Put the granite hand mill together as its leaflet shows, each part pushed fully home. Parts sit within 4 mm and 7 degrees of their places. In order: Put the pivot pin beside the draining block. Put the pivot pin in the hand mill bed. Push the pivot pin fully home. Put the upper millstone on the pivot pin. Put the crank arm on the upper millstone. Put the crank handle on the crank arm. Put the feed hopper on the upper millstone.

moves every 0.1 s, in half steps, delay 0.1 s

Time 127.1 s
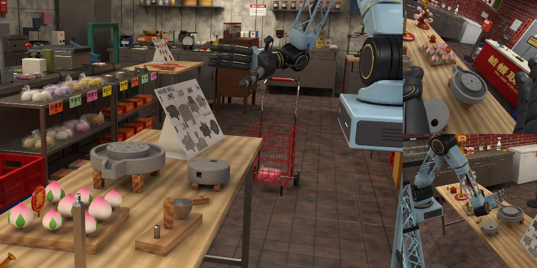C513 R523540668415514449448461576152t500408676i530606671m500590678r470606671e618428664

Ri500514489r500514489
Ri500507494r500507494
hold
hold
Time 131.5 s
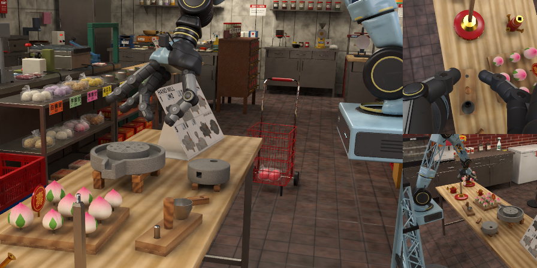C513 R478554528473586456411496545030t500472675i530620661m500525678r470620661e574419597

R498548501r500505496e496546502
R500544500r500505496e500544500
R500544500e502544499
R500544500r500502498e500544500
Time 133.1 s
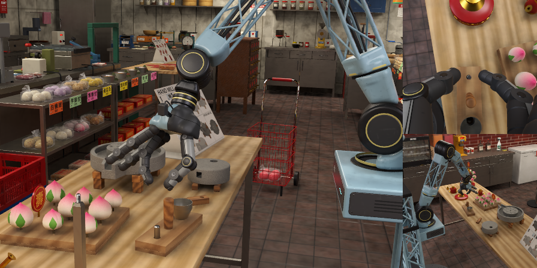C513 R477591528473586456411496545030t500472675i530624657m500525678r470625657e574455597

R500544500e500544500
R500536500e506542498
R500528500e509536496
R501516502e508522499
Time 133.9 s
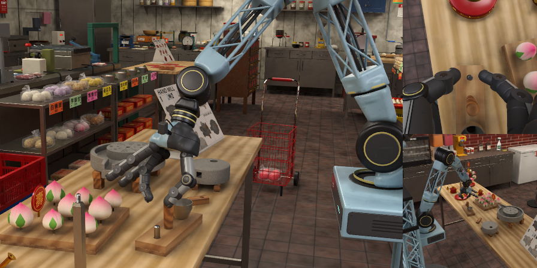C513 R477600528473586456411496545030t500472675i530624657m500525678r470625657e575465597

hold
R498516505
R497534508498500501500
R496554510
R498560510
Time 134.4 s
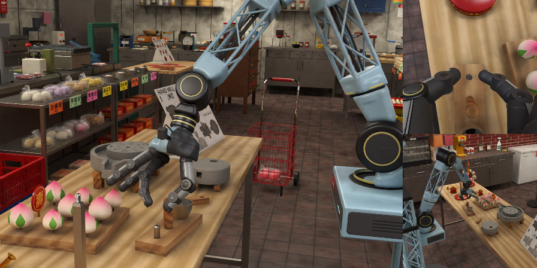C513 R477606529473585455411496545030t500472675i530624657m500525678r470625657e570467599

R498560505
R499554503
R500542500
R502530499
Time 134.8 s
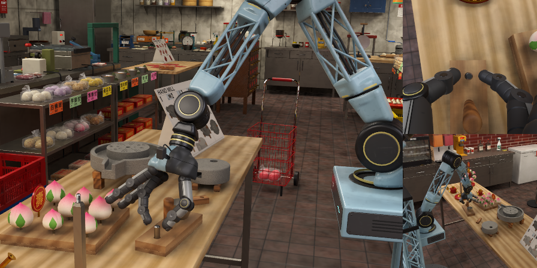C513 R477617530473585455411496545030t500472675i530624657m500525678r470625657e562472603

R500516500
hold
hold
hold
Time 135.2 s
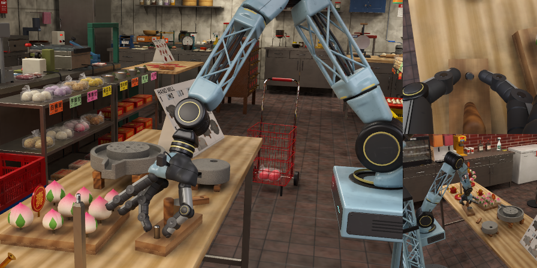C513 R477619530473585455411496545030t500472675i530624657m500525678r470625657e560474604

R501498502t500503500m500497500
Rt500504500m500496500
R501498502500498500500m500496500
Rt500504500m500496500
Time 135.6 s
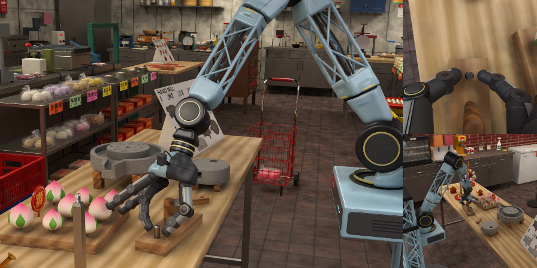C513 R477618530473585455411496545023t500475675i530624657m500522678r470625657e560473604

Rt500504500m500496500
Rt500504500m500496500
Rt500504500m500496500
Rt500504500m500495500
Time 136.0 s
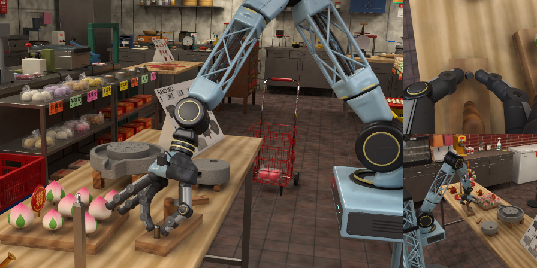C513 R477618530474585455411496544014t500480675i530624657m500517678r470625657e560473604

Rt500504500
Rt500499500m500499500
Rt500502499i500499501m500495498r500498501
Rt500506497i500495504m500489495r500493506
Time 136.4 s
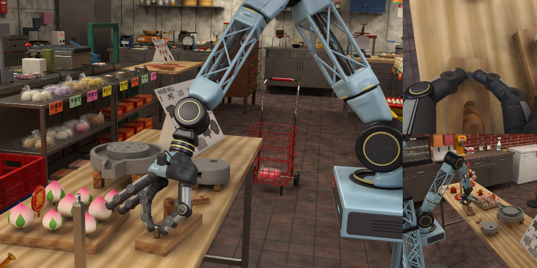C513 R477618530474585455411496544012t500481676i530624657m500516678r470624658e560473604

R500496500t500509497i500492506m500486494r500493506
R500484500i500493506r500492506
R500468500i500492506r500492506
R499452503t500508497i500492506r500492506
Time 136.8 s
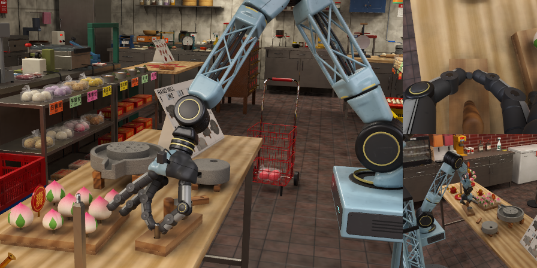C513 R477615530474585455411496544009t500482675i530616664m500514677r470614665e563472603

R498438505i500492506r500492505
R496420517500504500500i500492505r500492505
R494406531500506500500r500492505
R488402555500512500500i500497502r500492505
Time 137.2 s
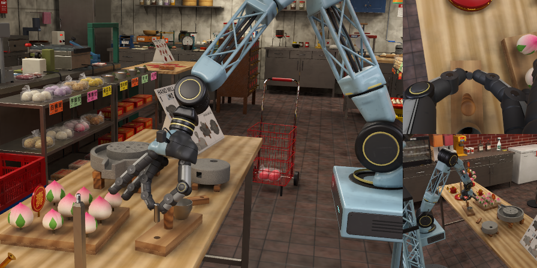C513 R476603532473585456411495546009t500482675i530607671m500514677r470606671e571467601

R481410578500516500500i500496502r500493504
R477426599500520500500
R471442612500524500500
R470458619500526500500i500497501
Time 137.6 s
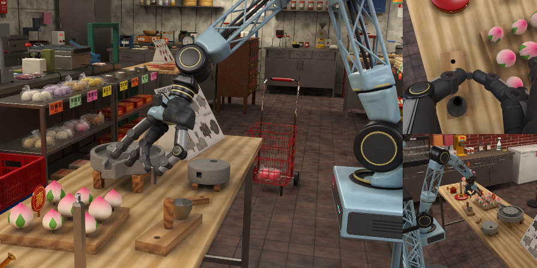C513 R472585549467585459417495556009t500482675i530601674m500514677r470598675e587460598

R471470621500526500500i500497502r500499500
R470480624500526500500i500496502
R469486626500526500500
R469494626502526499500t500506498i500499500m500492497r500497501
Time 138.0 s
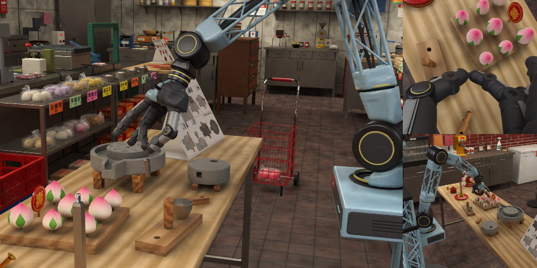C513 R465579577460585466431496572000t500486673i530597676m500506674r470597675e591459601

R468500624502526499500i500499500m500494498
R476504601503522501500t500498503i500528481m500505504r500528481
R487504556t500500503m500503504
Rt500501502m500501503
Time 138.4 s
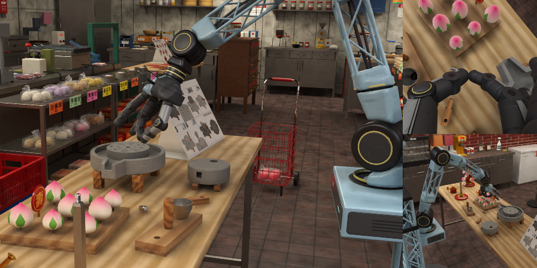C513 R460579598455585473442495581000t500486675i530617663m500509677r470616663e589461605

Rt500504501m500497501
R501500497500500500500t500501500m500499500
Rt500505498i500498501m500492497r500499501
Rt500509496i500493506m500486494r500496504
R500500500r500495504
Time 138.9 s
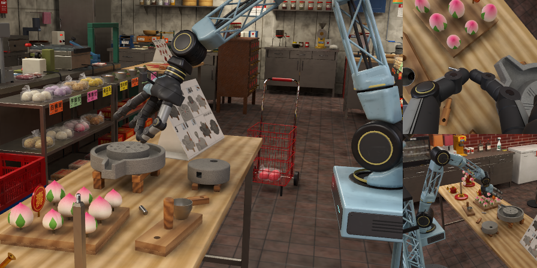C513 R460579597455585473442495581000t500488676i530623658m500507678r470623658e589460605

Rt500493504i500497503m500505502r500497502
Rt500462509i500502498m500535508r500501499
Rt500432504i500505495m500564506r500505496
Rt500435499i500506495m500569499
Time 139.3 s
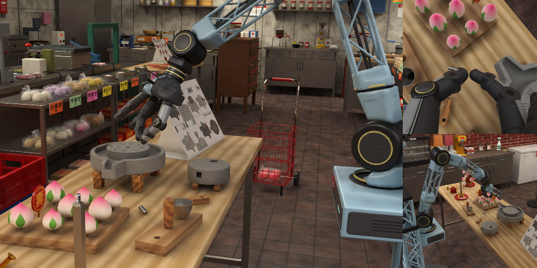C513 R460579597455585473442495581034t500469683i530619661m500526684r470621660e589460605

Rt500456494m500545494r500503498
Rt500474492m500527492
Rt500486494
Rt500491496
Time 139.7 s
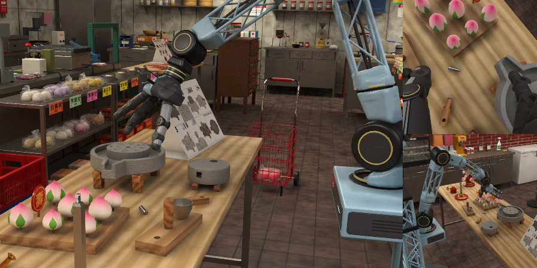C513 R460579597455585473442495581149t500414679i530625657m500586680r470625657e589460605

R500500500500502500500t500498498m500500499
R501504497501510497500t500504499m500495500
R500508496504518494500t500508499m500491500
R501512491507526491500t500509500m500490500
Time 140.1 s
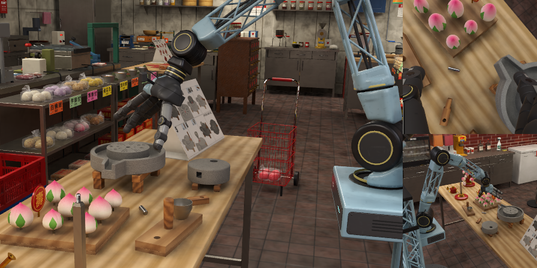C513 R460580597455586474444495583152t500411676i530625657m500587678r470625657e590460604

R501516491508532488500t500510500m500490500
R501518491507536486500t500509500m500490500
R500520489505538487500t500507499m500490499
R500520489505538487500t500506499m500489499
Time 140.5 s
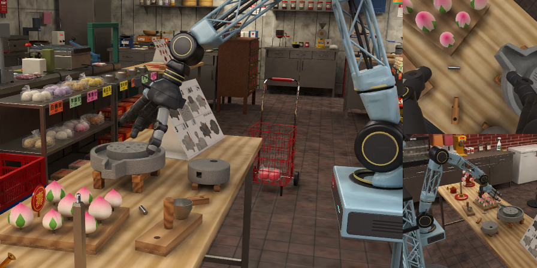C513 R460583596459590489465496594125t500424677i530625657m500572678r470625657e587460596

R500522489506540484500t500506500m500489500
R499522492506542482500t500507500m500490500
R498526490504546483500t500508500m500489500
R500528489501550482500t500509500m500489500
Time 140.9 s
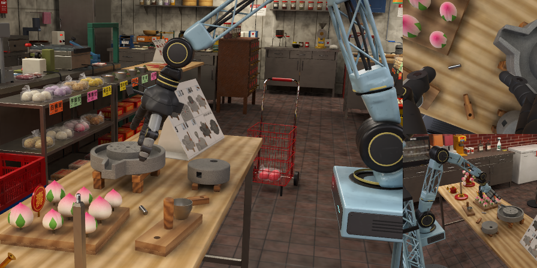C513 R460588594467594502493495600105t500431676i530625657m500559678r470625657e580462589

R499532487500552480500t500509500m500489499
R497534488498552479500t500509500m500489494
R498536490496552480500t500509500m500489489
R498536490494552481500t500509499m500489485
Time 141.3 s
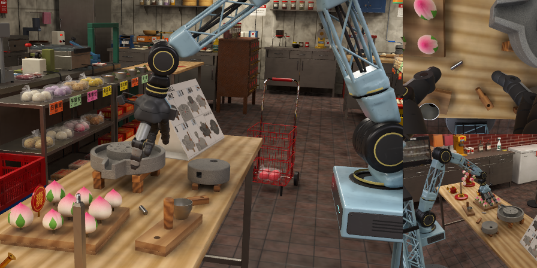C513 R460595592483598510528495596080t500441676i530625657m500544674r470625657e569467584

R500538489492552482500t500509499m500490488
R500540489490552482500t500509496m500490493
R499544492489552483500t500510492m500490498
R499546492487550484500t500511487m500495499
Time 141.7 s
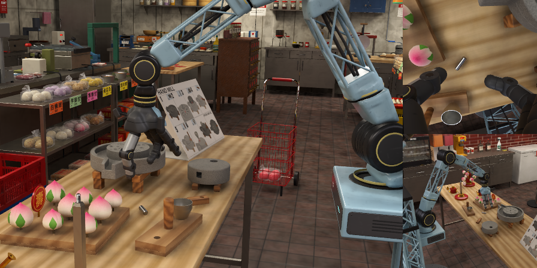C513 R460603589499600507561495579056t500452674i530625657m500531660r470625657e558473581

R499552492485550485500t500511486m500495500
R500556494484550487500t500510490
R500562494485546491500t500508495m500497500
R500564496486538493500t500507498e462530523
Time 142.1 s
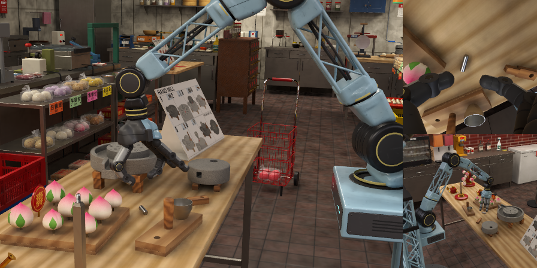C513 R460612588509600497582494557037t500465659i530625657m500525660r470625657e550479582

R503556497490524496500t500506500
R502542499495512498500t500505501
R501522497t500503500i500499501m500498499r500499501
Rt500499500i500499500m500500501r500500499
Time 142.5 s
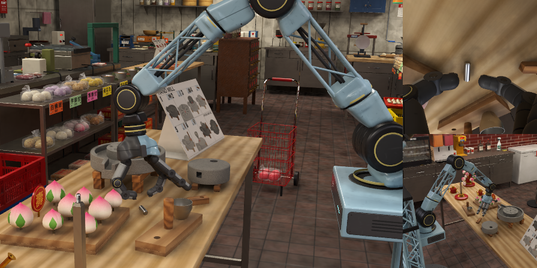C513 R461624587512599488592494540027t500473658i530625657m500523660r470625657e543484585

Rt500499500m500500501
R501498502t500501500i500502498m500501500r500502498
Rt500502500i500503497r500503497
R500508500i500503497r500503497
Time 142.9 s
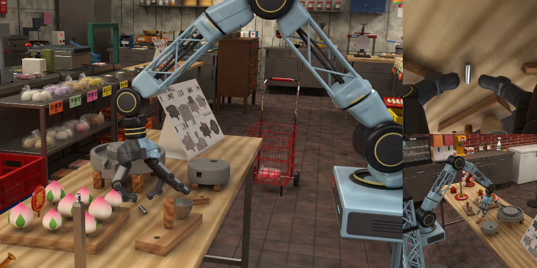C513 R461624587512599488591494540027t500473658i530621660m500523660r470621660e543484585

R500518500500498500500i500505496r500505496
R497526499498496501500i500505496r500503497
R498524501r500504496
R500518500r500501499
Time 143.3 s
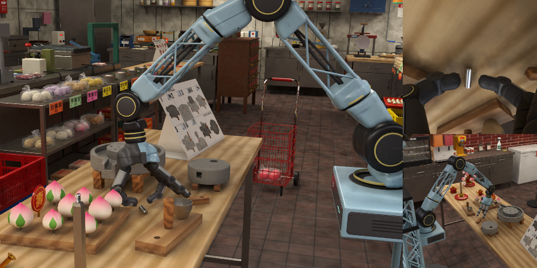C513 R460629587511599487591495542026t500474658i530624658m500524660r470624658e541486586

Rr500501499
hold
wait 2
R500502500
R500504500
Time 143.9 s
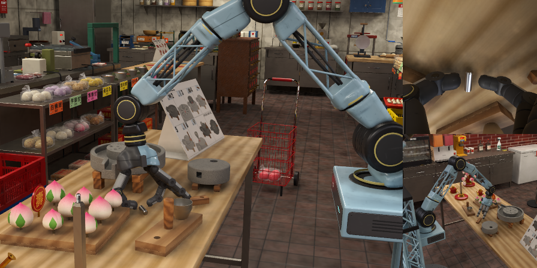C513 R460630586511599487591495542026t500474658i530625657m500524660r470625657e540487586

R500506500
R500506500
R500506500
R500506500
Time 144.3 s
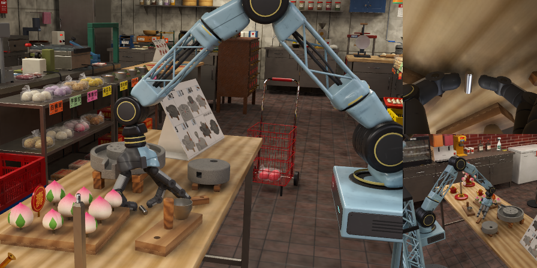C513 R460631586511599487591495542026t500474658i530625657m500524660r470625657e540487586

R500506500
R500506500
R500506500
R501508502
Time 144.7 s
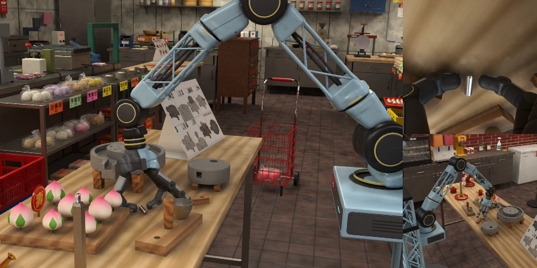C513 R460632586511599487591495542026t500474657i530625657m500524660r470625657e539488586

R500500500
hold
Rt500500501
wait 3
R501500502t500502500m500498500
Rt500505500m500495500
hold
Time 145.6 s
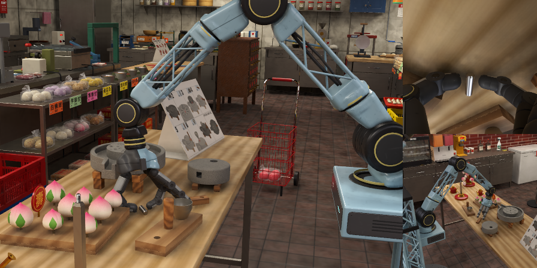C513 R460632587511599487591495542024t500475658i530625657m500523660r470625657e539488586

Rt500504500m500495500
Rt500503500m500495500
Rt500503500m500495500
Rt500503500m500495500
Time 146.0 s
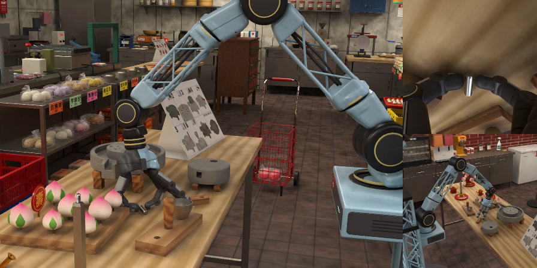C513 R460632587511599487591495542013t500480658i530625657m500516660r470625657e539488586

Rt500504500m500495500
Rt500504500m500501500
R502502499t500500499i500499501m500498499r500499501
Rt500501498i500496504m500494497r500494505
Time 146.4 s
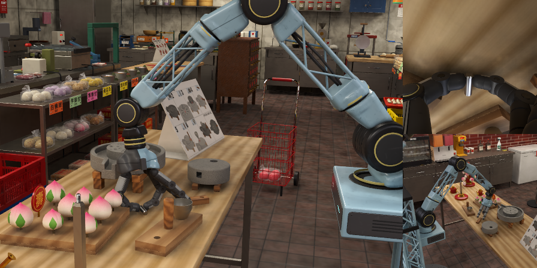C513 R460632587511599487591495542009t500483658i530625657m500515660r470625657e539488586

Rt500502498i500493506m500491496r500493506
R500502500i500491508m500494497r500492506
Rt500504498i500492506m500493497r500492506
Ri500494504r500492506
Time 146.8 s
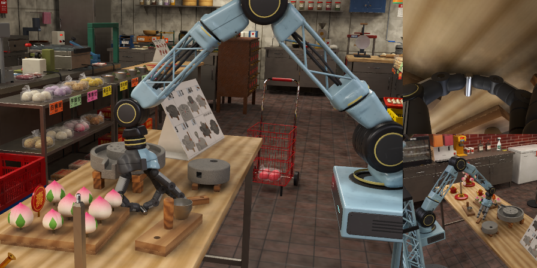C513 R460632587511599487591495542007t500482657i530617663m500512659r470618662e539488586

R500504500r500492505
Ri500492505r500492505
R500502500r500492505
Ri500492505r500492504
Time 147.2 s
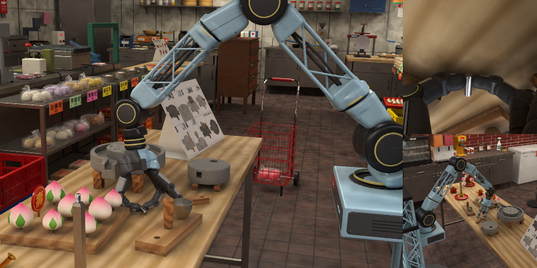C513 R460632587512599488591494542007t500482657i530615665m500512659r470608669e539488585

Ri500492505r500493504
hold
hold
Ri500492505
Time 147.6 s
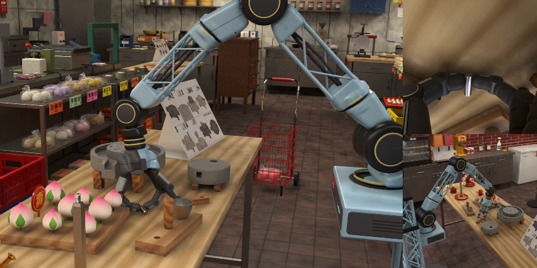C513 R461632587512599488591494541007t500482657i530613666m500512660r470600674e539488585

hold
hold
R497502499
hold
hold
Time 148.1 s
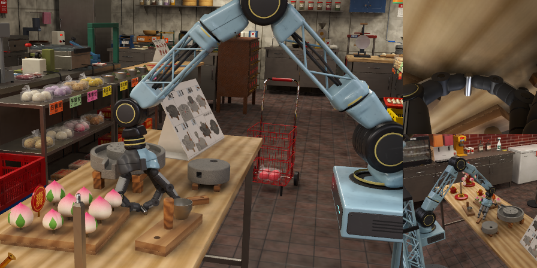C513 R460632587512599488591494541007t500482657i530612667m500512660r470600674e539488585

R500498500500500500500t500503499i500492505m500496498r500502499
R500494500i500493505r500505497
R500488500499500503500i500496503r500507496
R500484500498498505500
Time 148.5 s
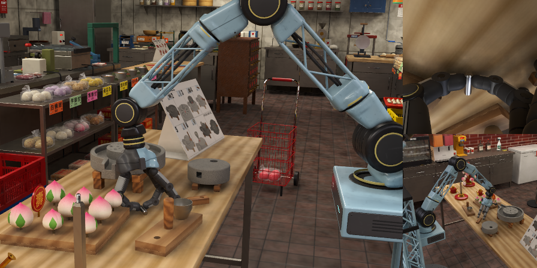C513 R460631586513599489591493541006t500482657i530608669m500512660r470602673e539487585

R500480500t500504498i500498501m500494497r500502499
R500480500i500498501m500493497r500498501
R500480500t500505498i500496502r500496502
Ri500495503m500492496r500494503
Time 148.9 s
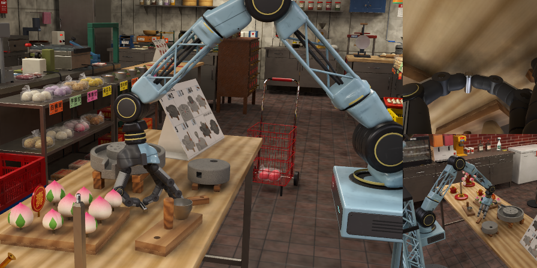C513 R460627587511599488591495542006t500482658i530605671m500512660r470605671e542485585

R500494500t500506497i500494503m500491495r500494503
Ri500494503r500494503
hold
R500498500t500506497i500496502r500497502
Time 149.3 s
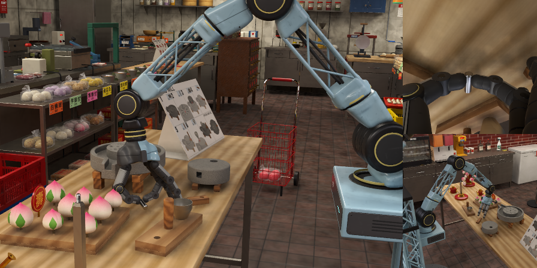C513 R460626587511599488591495542006t500482658i530598675m500512660r470598675e542485585

R500484500
R500466500
R500450500
R500442500500502504500
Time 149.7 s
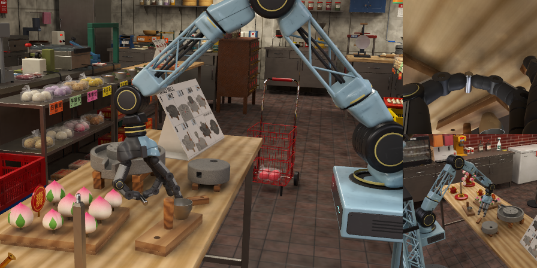C513 R460620586511599488591495542006t500482658i530596676m500512660r470596676e545482585

R500426496497502514500
R502412490496502526500
R504408483495502535500
R501416478494504542500
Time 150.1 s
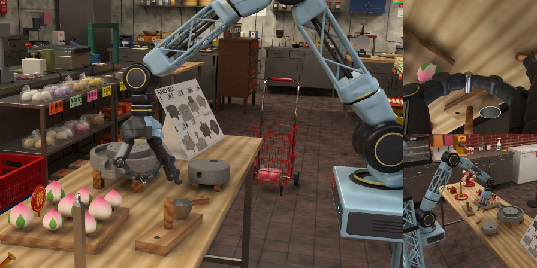C513 R460604585495599486591511541006t500482658i530596676m500512660r470596676e560472585

R501426471495506544500
R503434471497506545500
R501444467499506544500
R502450464503506544500
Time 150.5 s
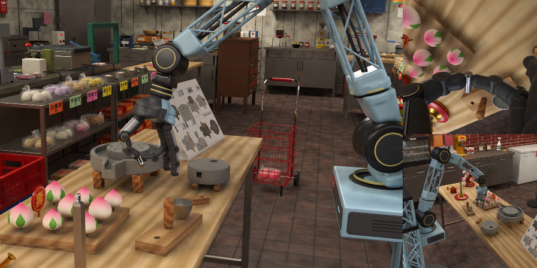C513 R460590579464592484584539537006t500483658i530595676m500512660r470596676e580462585

R502454462506506545500
R504458459508506544500
R505464461508506544500
R506468456510506544500
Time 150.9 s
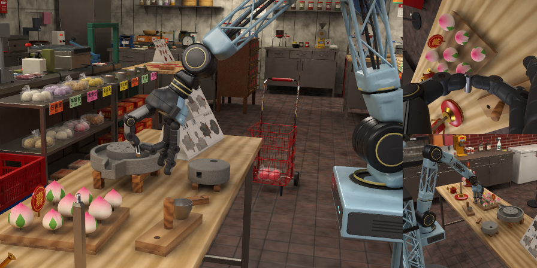C513 R460581571437577490570562536006t500483658i530595676m500512660r470596676e595457583

R507472456510508544500
R509474450512506543500
R510480452515508541500
R509484450523510538500
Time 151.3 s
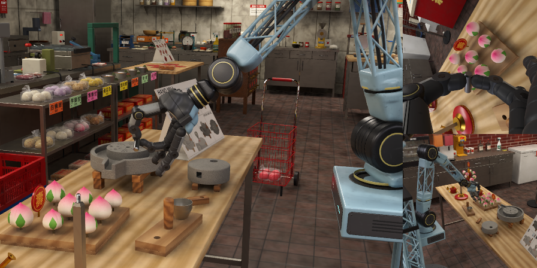C513 R461575562417555499551577539006t500483658i530595676m500512660r470596676e600456579

R510490452528514531500
R511494454532516525500e457512470
R511498459536520518500e443516474
R510502461539524510500e432522472
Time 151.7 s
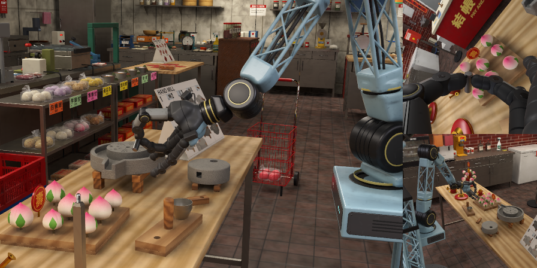C513 R463573553409537519542576551006t500483658i530595676m500512660r470596676e593458574

R510506461538526503500e424526469
R510508461537526500500e420532464
R509510464534528494500e415536464
R509514464533530490500e410544466
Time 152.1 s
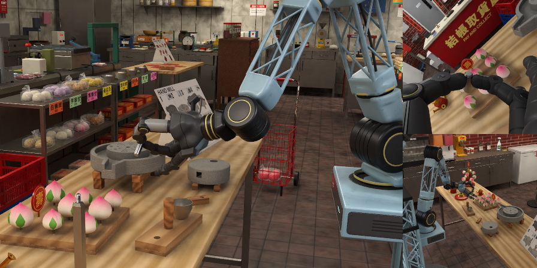C513 R466574546415530543552561560006t500483658i530595676m500512660r470596676e578464567

R509516466529532488500e407550465
R508520468529532486500e405556466
R509522466525532483500e407560465
R510530467522534480500e408566463
